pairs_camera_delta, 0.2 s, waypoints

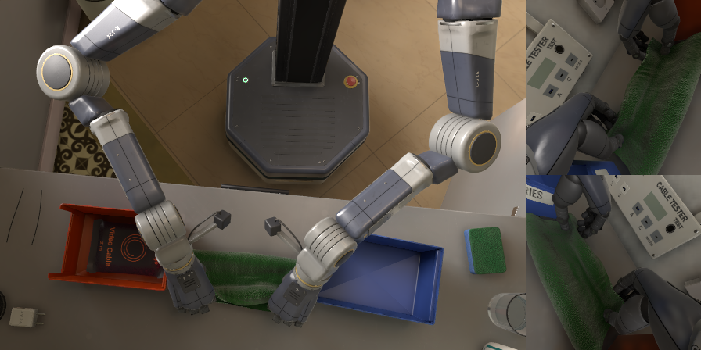R -125 228 1009, -7 24 97, 42 89 -19, 13, tips 15 34 124, 21 62 125, 4 63 125, -13 61 122, -29 63 110. L 47 249 1006, 6 25 97, 58 -80 17, 15, tips 15 -33 124, 21 -63 125, 4 -63 125, -13 -60 122, -28 -64 110. Camera 1067, 0 -19 -98

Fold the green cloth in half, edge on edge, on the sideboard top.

R: position x=+2 y=+3 z=-1 rotation rx=-0.1 ry=+0.0 rz=-0.1 grip=+17 thumb thumb_x=+0 thumb_y=-10 thumb_z=+1 index index_x=+0 index_y=+9 index_z=+0 middle middle_x=+0 middle_y=+7 middle_z=+0 ring ring_x=+0 ring_y=+8 ring_z=+0 little little_x=+0 little_y=+9 little_z=-1 | L: position x=-2 y=+2 z=-1 rotation rx=+0.0 ry=+0.0 rz=+0.1 grip=+16 thumb thumb_x=-1 thumb_y=+10 thumb_z=+0 index index_x=+0 index_y=-8 index_z=+0 middle middle_x=+0 middle_y=-5 middle_z=+0 ring ring_x=+0 ring_y=-9 ring_z=+0 little little_x=+1 little_y=-7 little_z=-1
